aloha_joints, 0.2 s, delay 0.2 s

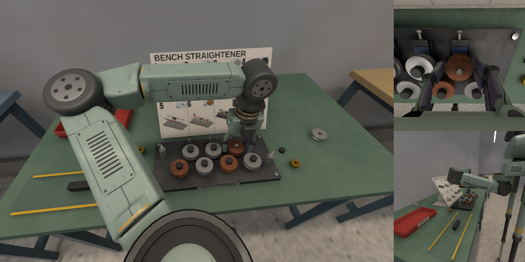R joints -38 106 77 129 70 90 -92, 535 -177 57, 0 0 -100, -1 -100 0, 62. Torso joints 619. Base. Head -7 49. Camera 234 -9 496, 66 -8 -75, -12 -99 0
[-0.658, 1.844, 1.348, 2.245, 1.218, 1.571, -1.605, 0.52, 0.619, 0.000, 0.000, 0.000, -0.120, 0.848]

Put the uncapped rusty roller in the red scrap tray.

[-0.658, 1.839, 1.354, 2.250, 1.228, 1.567, -1.607, 0.52, 0.619, 0.000, 0.000, 0.000, -0.121, 0.848]
